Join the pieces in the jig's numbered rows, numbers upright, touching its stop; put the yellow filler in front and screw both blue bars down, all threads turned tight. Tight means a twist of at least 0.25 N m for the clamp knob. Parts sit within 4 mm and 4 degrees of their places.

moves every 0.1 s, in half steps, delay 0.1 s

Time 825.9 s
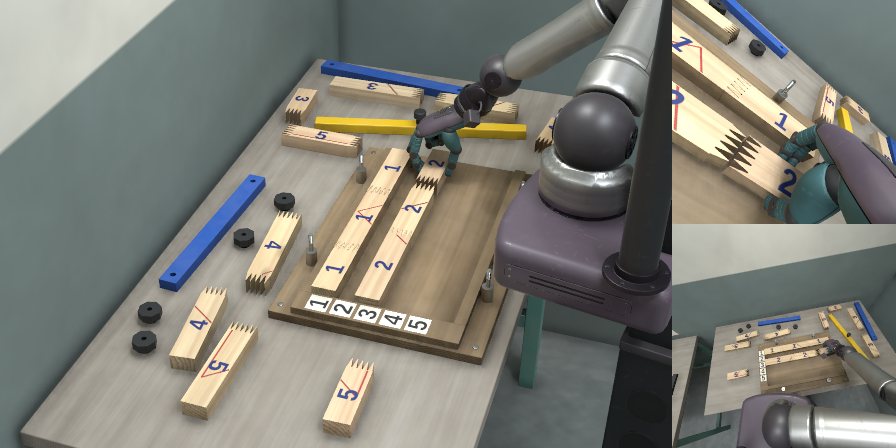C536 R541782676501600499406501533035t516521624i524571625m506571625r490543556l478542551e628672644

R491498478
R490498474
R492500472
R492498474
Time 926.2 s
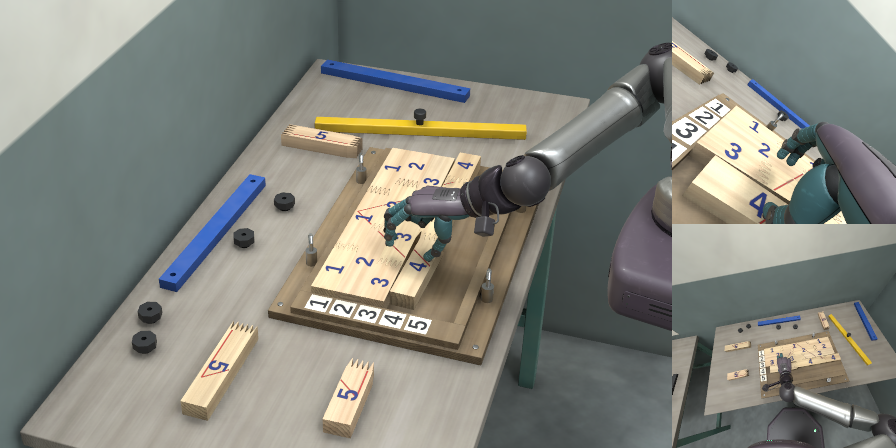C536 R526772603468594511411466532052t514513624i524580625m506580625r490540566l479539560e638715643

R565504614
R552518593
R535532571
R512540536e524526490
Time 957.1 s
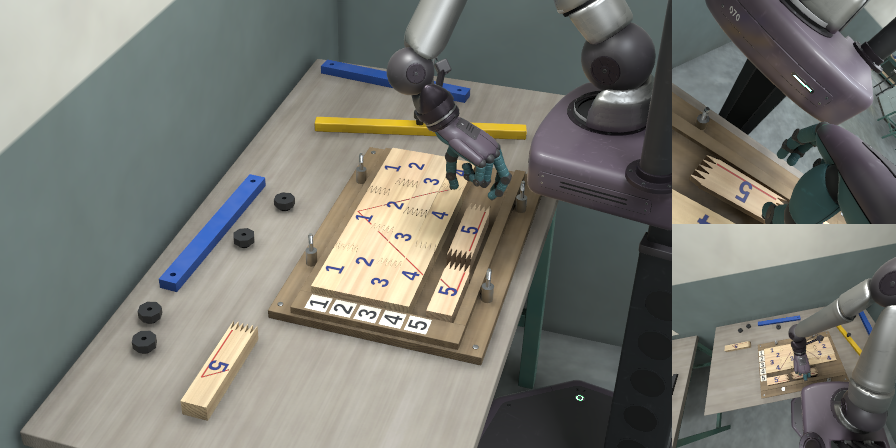C536 R553755622500600500594500466052t515513624i524581626m506580625r490540566l478539559e565634663

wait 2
R504498501
Rt500496500i500504500m500504500
R503506505
R502518511500498500500
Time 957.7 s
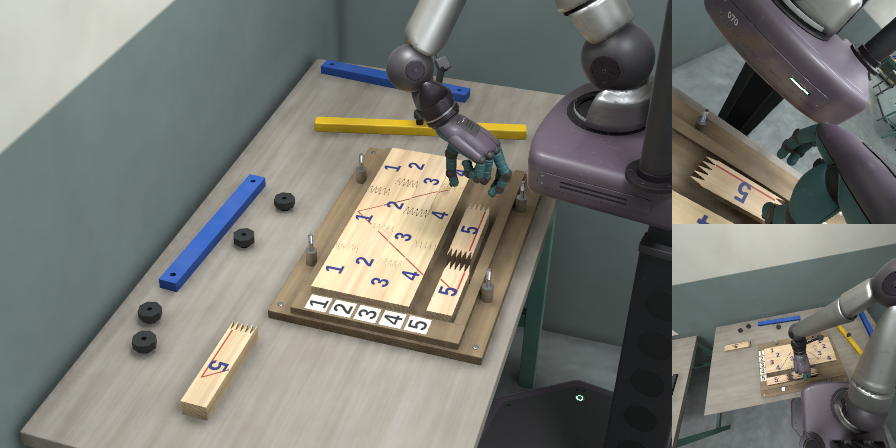C536 R553755622500600500594500466054t515512624i524581626m506581625r490540566l478539559e565633663

R500544514
R500570514
R500588510
R501596504e424568506
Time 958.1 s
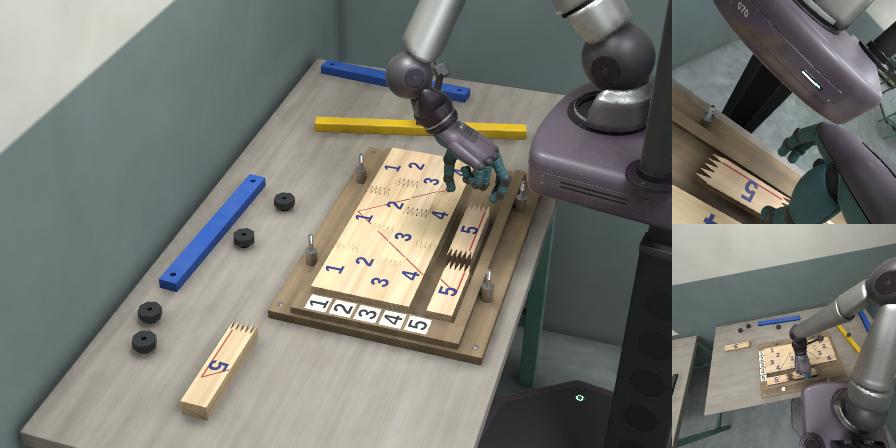C536 R553761623500600500594500467060t515510624i524584626m506584625r490540566l478539559e561637664

R502584502e435560500
R504564501
R504538501
hold
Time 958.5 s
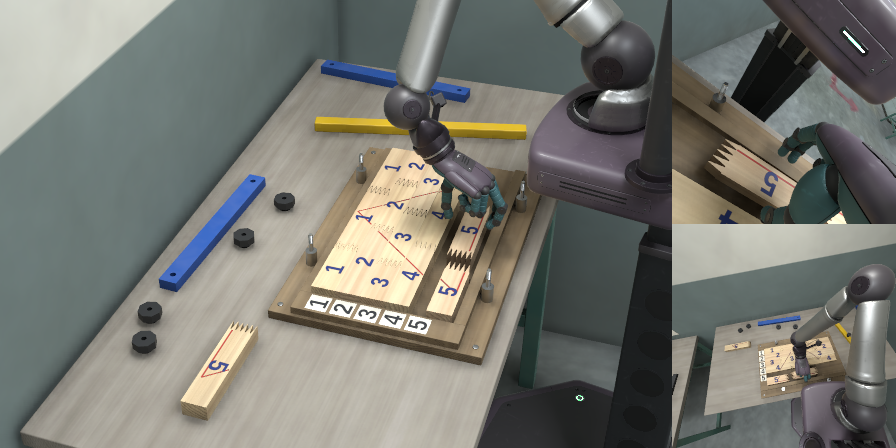C536 R552775624500600500594500467060t515510624i524584626m506584625r490540566l478539559e550647665

R502506500500500500500
hold
hold
hold
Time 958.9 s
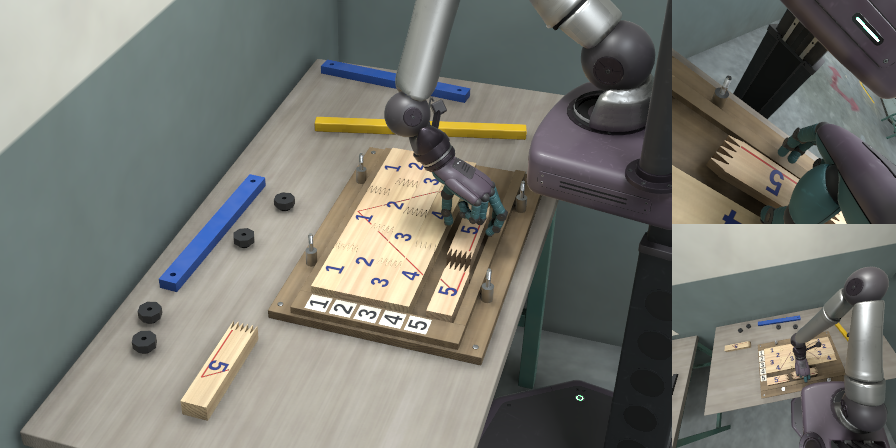C536 R552777624500600500594500467060t515510624i524584626m506584625r490540566l478539559e548649665

R504508501t500506500i500496500m500495500
R504518501500498500500
R502524500i500495500m500495500
R502524500t500504500i500495500m500495500
R502516500t500504500i500495500m500496500
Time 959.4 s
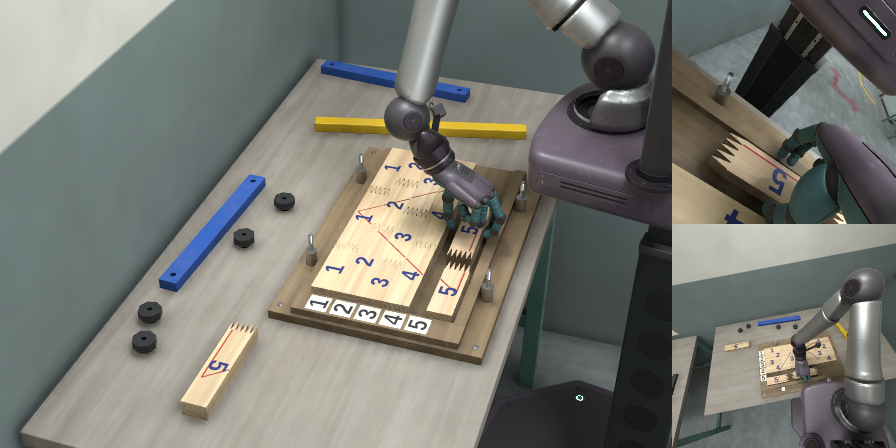C536 R552779624500600500594500467050t515515624i524580626m506579625r490540566l478539559e547651665

Rt500504500i500494500m500496500
Rt500504500i500494500m500496500
Rt500504500i500494500m500496500
Rt500500499i500499500m501500500
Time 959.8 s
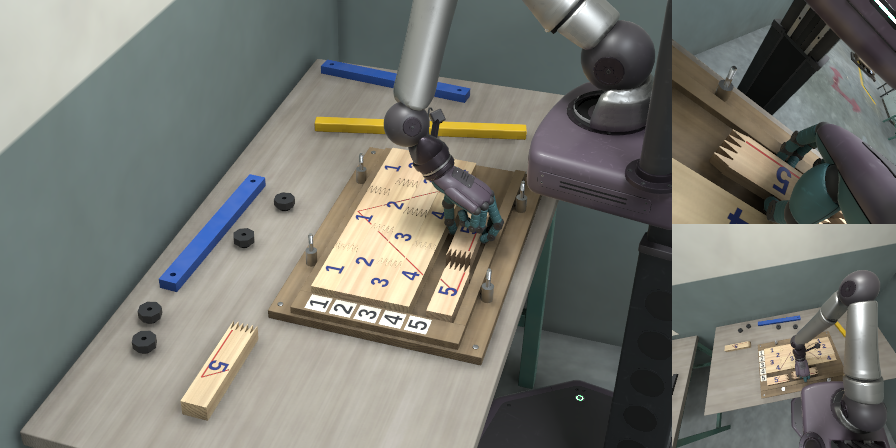C536 R552782624500600500595500468040t515519625i524574626m506574625r490540566l478539559e545653665

R502500500t501515497i499493498m500494498r500500499l501500499
Rt503531491i498485496m500487496r500500497l501500497
R504498501t504541485i498479494m499482493
R504486501t504539485r500500497l501500497
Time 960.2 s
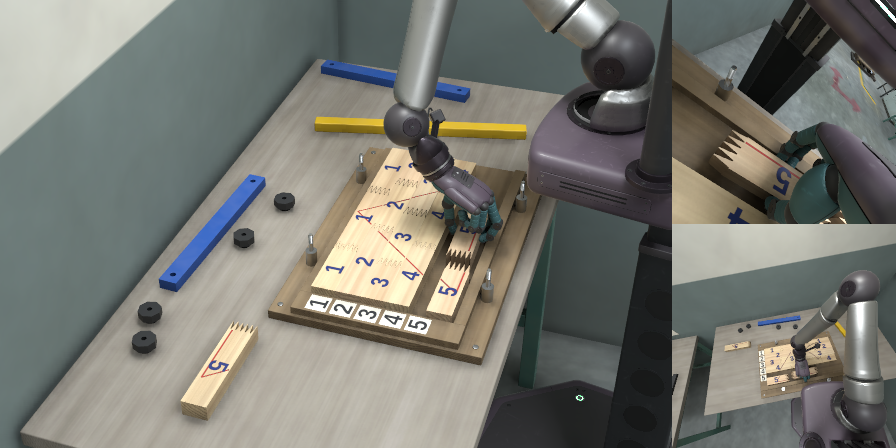C536 R552782624500600500595500468037t515521624i524572625m506572625r490540565l479539558e545653665

R504474501t504539485i498478494m499481493r500500497
R505464497r500500497l500500498
R506464491500502500500r500500497l500500498
R506480487
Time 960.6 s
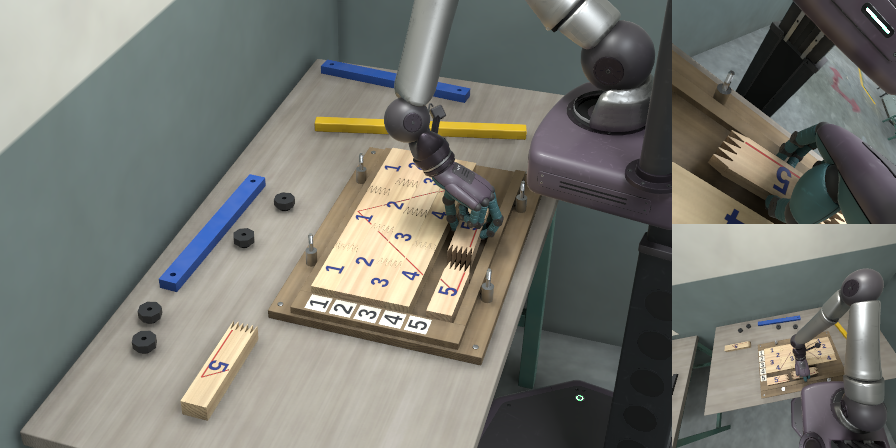C536 R553778623500600500595500467036t515521624i524572626m506572625r490540560l479539555e548649665

R504500488r500501497l500501498
R503508492500502500500
R503508496
Rt505539484r500501499l500501499
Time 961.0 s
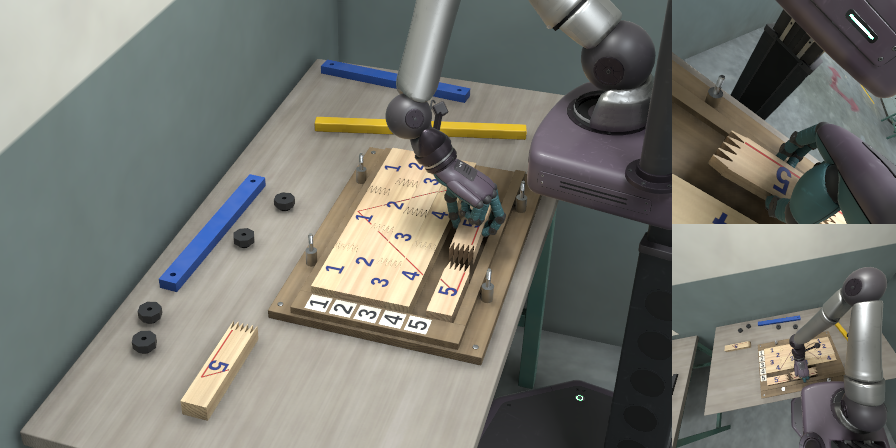C536 R553777622501600500594500467036t515521624i524572626m506572625r490540558l479540552e548649664

hold
hold
Rt505539485i497478493r499501499l500501499
hold
hold
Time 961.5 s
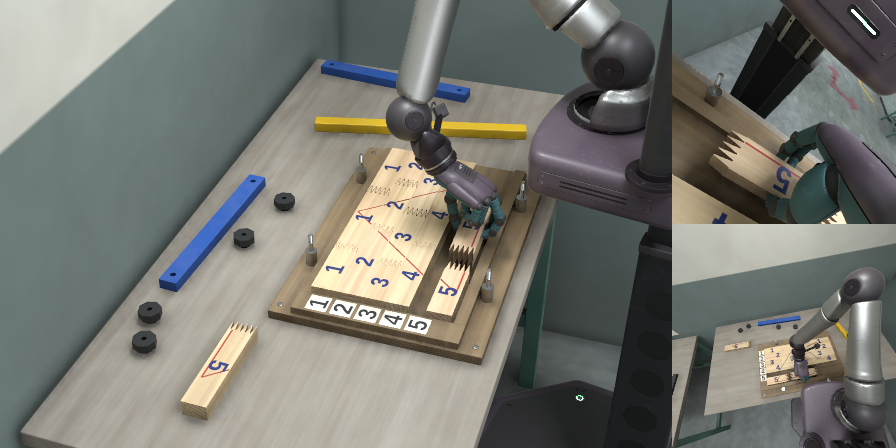C536 R553778622500600500594500466035t515522624i524572626m506572625r490541557l478542551e547650664

R502504498
R505512497
R503518494500502498500
R503518492
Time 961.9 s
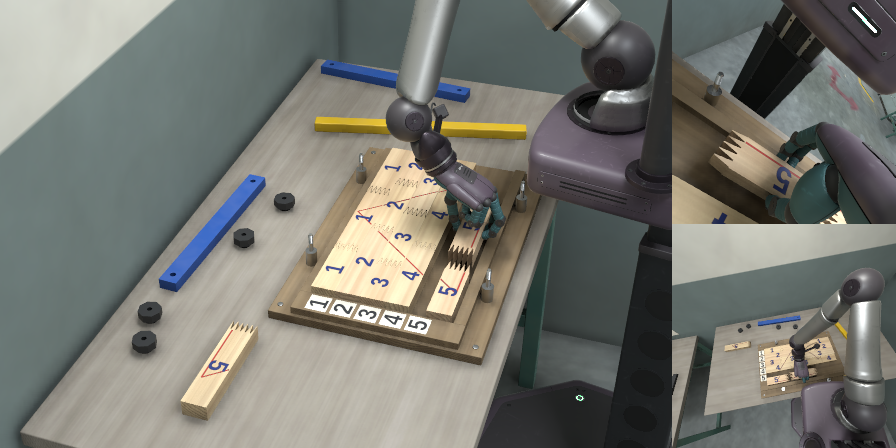C536 R553778621500600500594500466036t515522624i524572626m506572625r490542556l478542551e547650664

R501512492
R502506490
R500502490
R498500488
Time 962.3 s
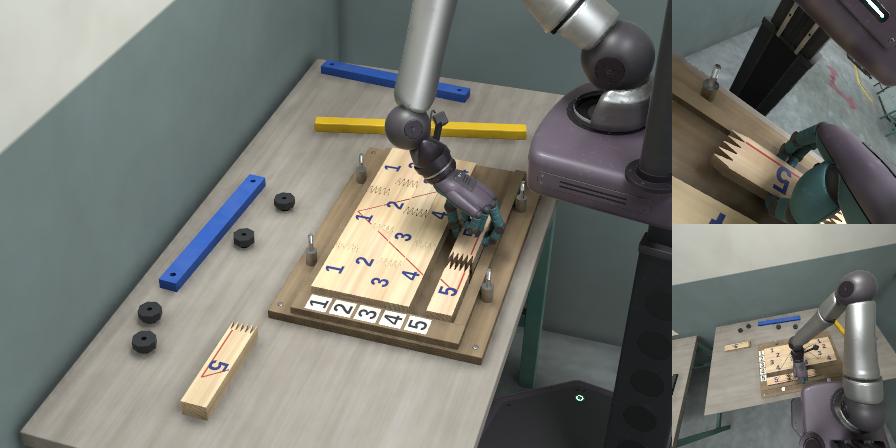C536 R553781620502600501594499465036t515522624i524572626m506572625r490542556l478542551e544653664

R495498481
R494498477
R492498474
R494500477
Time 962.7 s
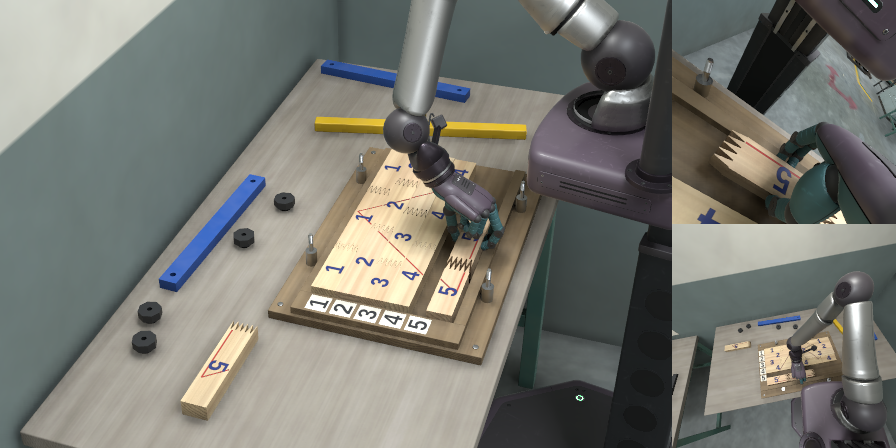C536 R552781617502600500594499465036t515522624i524572626m506572625r490542556l478542551e543653662

hold
hold
hold
R501500496t504531490i498483495m500486495r500501500
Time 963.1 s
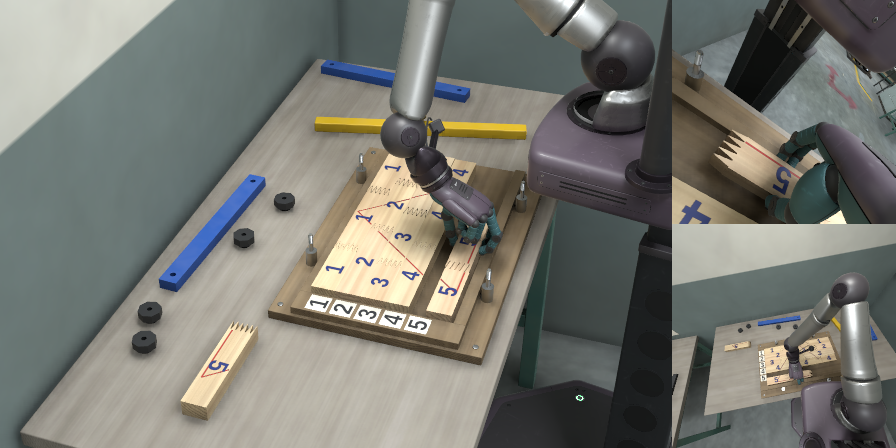C536 R551781615502600501594499465036t515521624i524572625m506572625r490542556l478542551e542654661

Rt501511498i499494499m500495499
R501498496t500499500i500501500m500501500r500499500
Rt499497500i500503500m499503500r500499500
Rt499496500i500505500m499505500
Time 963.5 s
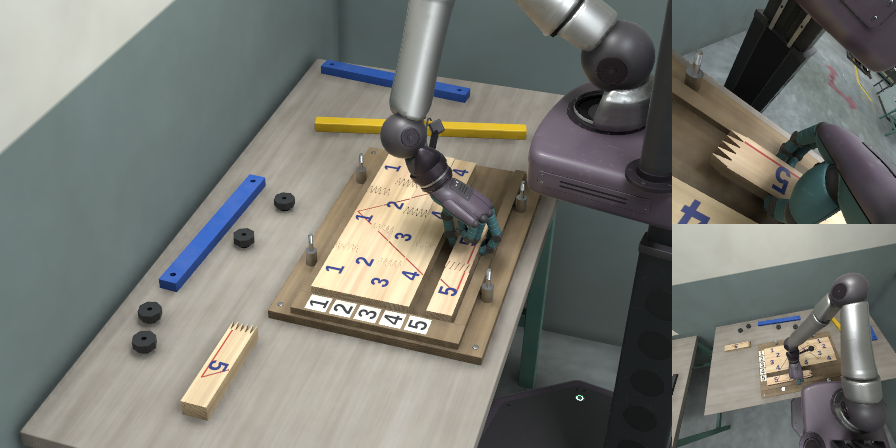C536 R551781614502600501594499465038t516520624i524573626m507573625r490542556l478542551e542654660

R502494500t499487500i500513500m500514500r500500503l500498503
R504482503t500490500i500510500m500510500r500499504l501497505
R504468503500502500500t500494500i500505500m500504500r500499507l500499503
R496462497500508500500t500499500m500499500l501499505
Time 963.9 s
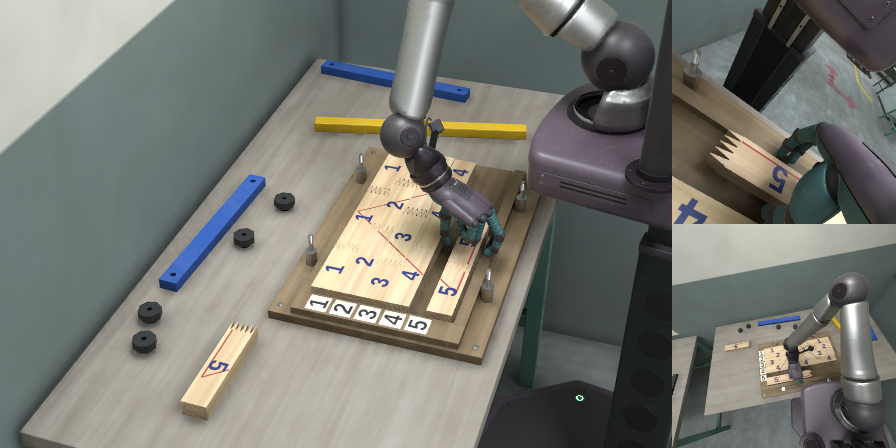C536 R551780614501600500594499465062t515508624i524585626m506585625r490541560l478540554e543653661

R485464490500516500500t500501500r500500504
R463476476500534500500l501499504
R441486462500552500500r500500502
R423496451500570500500l500500501e495510505
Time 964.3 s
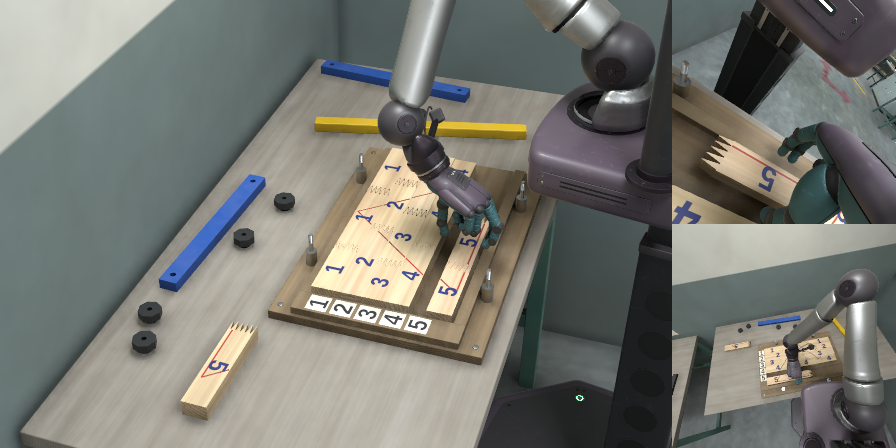C536 R549775612501600500591499458061t515509624i524585626m506584625r490540565l479539559e546650662

R410498443500580502500
R405498438500586502500
R401498435500588502500
R401498435500588502500
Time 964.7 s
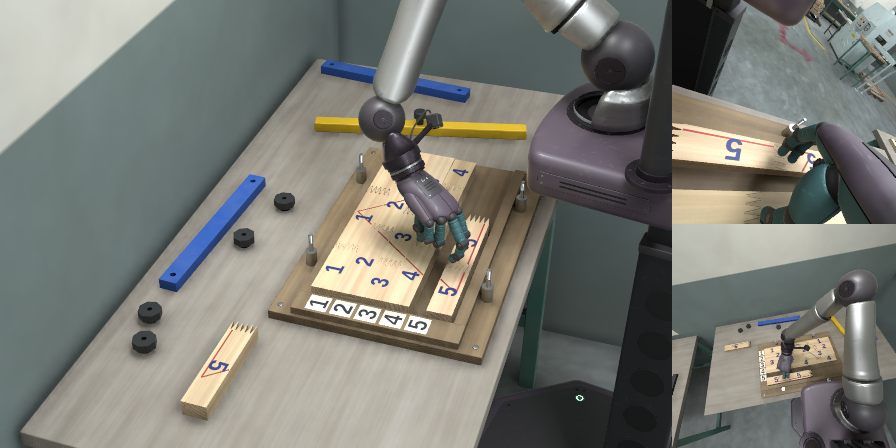C536 R535774604502600500566499425060t515509624i524585626m506584625r490540566l479539560e545652662

R401498435500588502500
R401498435500590502500
R401498435500590502500
R401498435500590502500
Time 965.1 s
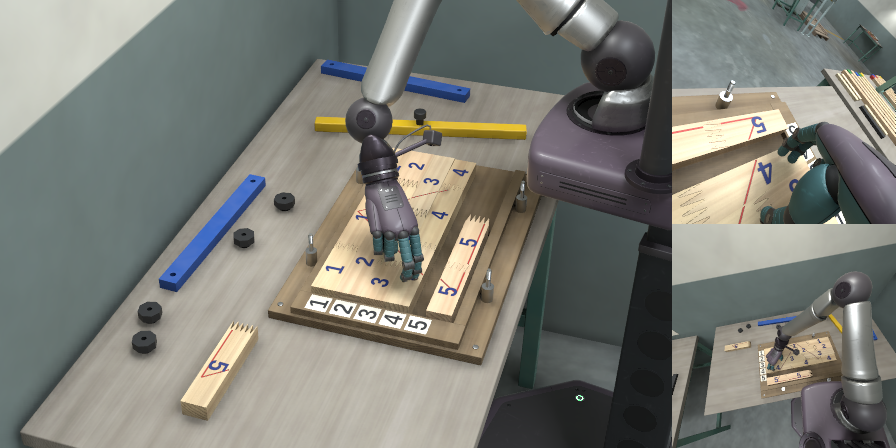C536 R519774593501600500523500403060t515509624i524585626m506584625r490540566l479539560e543653661

R401498435500590502500
R401500435500590502500
R401500437500590502500
R401498435500590502500
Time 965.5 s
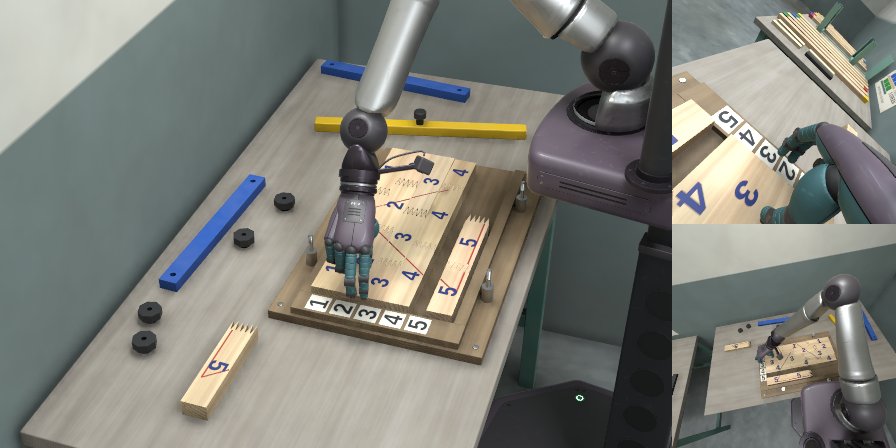C536 R502774582501600500473500404060t515509624i524585626m506584625r490540566l479539560e540654654

R401498435500590502500
R403498434502590502500
R405498436502586502500e517488308
R422496447501572504500
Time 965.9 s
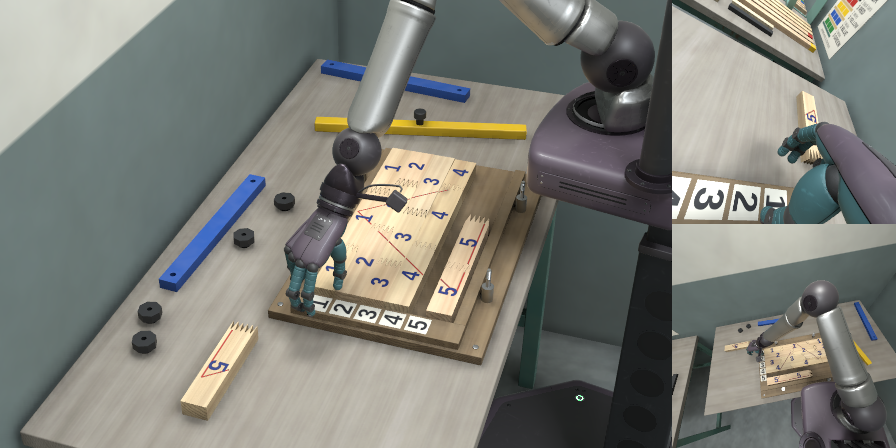C536 R486775572502600499430501428060t515509624i524585626m506584625r490540566l479539560e538653635

R438494458501556504500
R454498470502544502500
R460498473502538502500
R460496473502536502500
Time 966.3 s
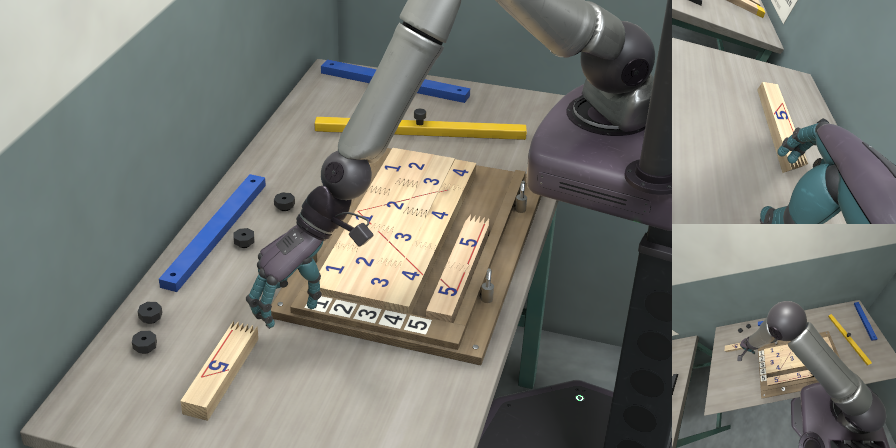C536 R474775564501600499408501460060t515509624i524585626m506584625r490540566l479539560e546653599

R454492468502538502500
R449488465502544502500
R444488460502548502500
R438488458501554504500
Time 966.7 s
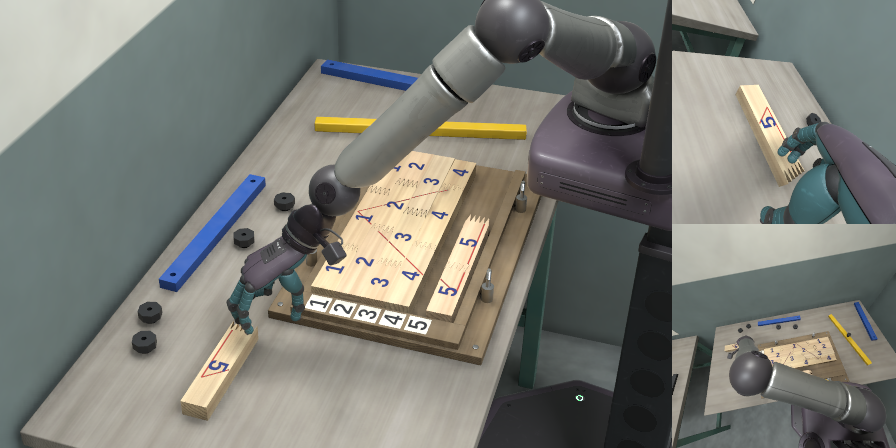C536 R467776560502600499402501478060t515509624i524585626m506584625r490540566l479539560e558664573

R430490454501562504500
R429496452502566502500
R432510455500564502500
R445528463500554502500
